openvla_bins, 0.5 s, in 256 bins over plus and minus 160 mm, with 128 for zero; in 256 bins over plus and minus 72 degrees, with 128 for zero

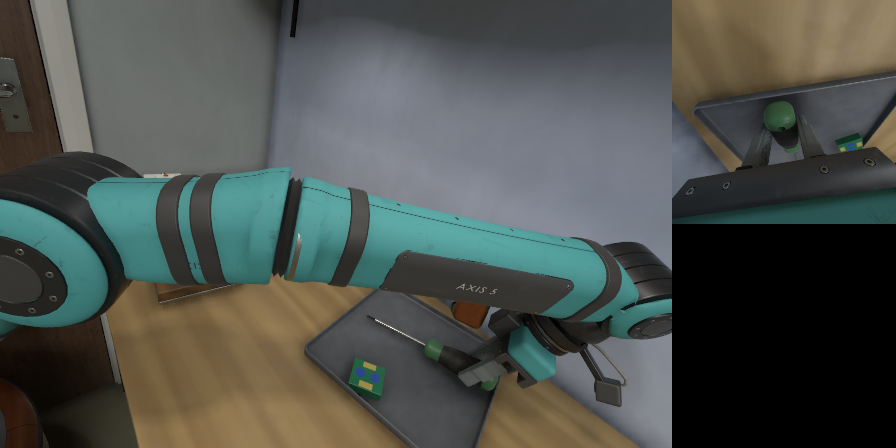R 207 217 460, -49 65 58, -55 29 -78, 34. Camera 389, 19 -87 -45

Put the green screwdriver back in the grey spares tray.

128 129 128 128 128 128 74
